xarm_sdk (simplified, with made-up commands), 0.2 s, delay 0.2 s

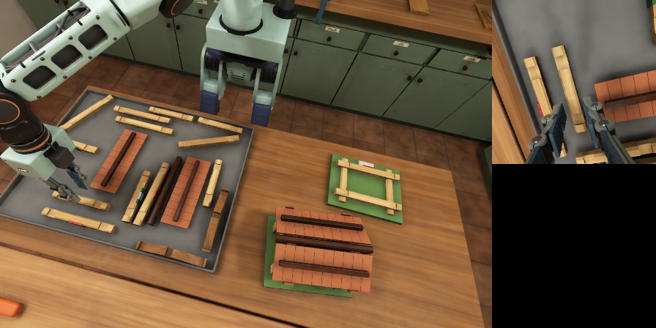R 697 -251 79, 11 0 -99, -99 0 -11, 27. Base. Camera 847 174 671, -49 -5 -87, -23 97 8
arm.set_servo_cartesian([696.7, -251.0, 79.4, -173.4, 0.0, -90.0])
arm.set_gripper_position(166)
base.move(0.0, 0.0, 0.0)

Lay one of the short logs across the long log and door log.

arm.set_servo_cartesian([700.6, -253.7, 64.4, -173.0, -0.2, -90.0])
base.move(-0.2, -0.2, 0.0)
